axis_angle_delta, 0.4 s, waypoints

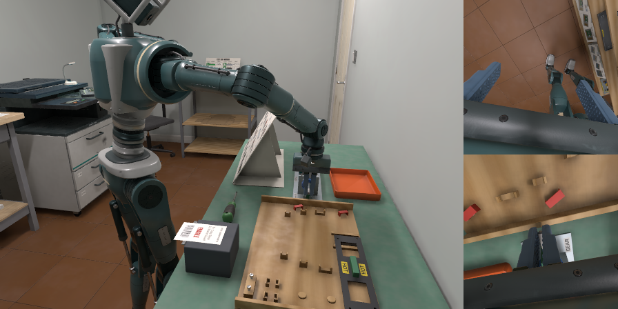R 361 -522 60, -1 0 -100, -63 78 0, 7. L 367 328 270, 0 0 -100, 0 -100 0, 110. Base. Camera -402 -1090 532, 58 73 -35, 78 -62 -1

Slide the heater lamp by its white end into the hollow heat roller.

right position: 0.7 0.5 0.0; rotation: 0.45 -0.89 0.10 0.2; gripper: 0.0
left position: 0.0 0.0 0.0
